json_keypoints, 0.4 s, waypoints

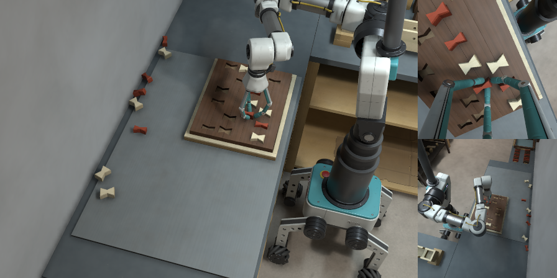R 418 118 864, 0 0 -100, -51 86 0, 17, tips 0 -15 199, 13 8 199, -13 7 199. Base. Camera 257 1370 2259, 15 -61 -78, -96 -27 2
{"arm": {"points": [417.4, 117.4, 983.7, 427.1, 102.0, 863.7, 408.3, 133.6, 863.8], "thumb": [0.0, -14.7, 199.2], "index": [12.8, 7.7, 198.9], "middle": [-12.9, 7.3, 199.2]}, "base": [0.0, 0.0, 0.000]}

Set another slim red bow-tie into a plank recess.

{"arm": {"points": [417.2, 117.3, 984.4, 429.0, 98.5, 864.4, 406.2, 136.9, 864.5], "thumb": [0.0, -18.4, 199.2], "index": [15.4, 9.6, 199.1], "middle": [-16.2, 9.5, 199.2]}, "base": [0.1, 0.1, 0.000]}
